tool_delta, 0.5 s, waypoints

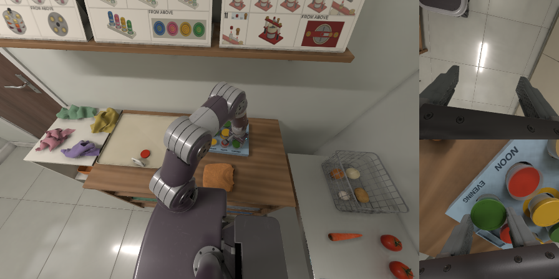R 164 755 467, 12 98 13, -74 0 67, 55. L -412 647 -474, 0 100 0, -7 0 -100, 94. Base. Head -86 57. Camera 839, 0 84 54, 100 0 0

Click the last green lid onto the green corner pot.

R494500509500515500490 L500501500 E501500
